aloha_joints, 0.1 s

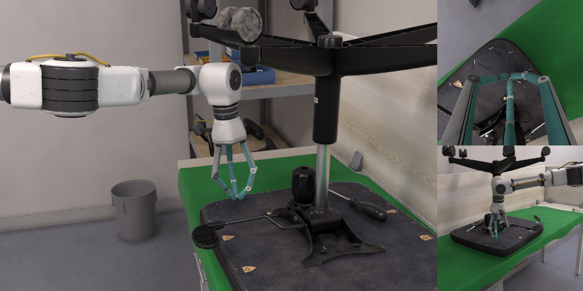R joints 89 26 -96 68 85 -78 21, 750 -193 92, 8 -2 -100, 93 36 7, 3, tips 0 -8 198, 7 4 199, -7 4 199. Torso joints 329. Base. Camera 411 -1292 626, 25 91 -33, 96 -28 -5
[1.545, 0.462, -1.674, 1.181, 1.486, -1.367, 0.371, 0.02, 0.000, -0.008, 0.198, 0.007, 0.004, 0.199, -0.007, 0.004, 0.199, 0.329, 0.000, 0.000, 0.000]

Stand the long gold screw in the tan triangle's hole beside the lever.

[1.574, 0.528, -1.709, 1.324, 1.444, -1.331, 0.134, 0.03, 0.000, 0.004, 0.194, -0.010, -0.006, 0.192, 0.010, -0.005, 0.191, 0.330, 0.000, 0.000, 0.000]
